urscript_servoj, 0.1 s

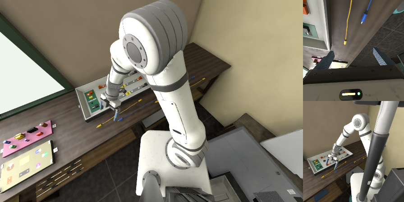R joints -52 25 119 48 45 46, 248 430 119, -40 34 -85, -54 -84 -8, 110. Torso joints 474. Camera -7 153 686, 53 2 -85, 4 -100 0
servoj([-0.9059, 0.4312, 2.0832, 0.8297, 0.7917, 0.8102])
rq_move(0)
set_torso([0.474])

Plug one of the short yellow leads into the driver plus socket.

servoj([-0.9184, 0.4545, 2.0683, 0.9567, 0.7817, 0.8741])
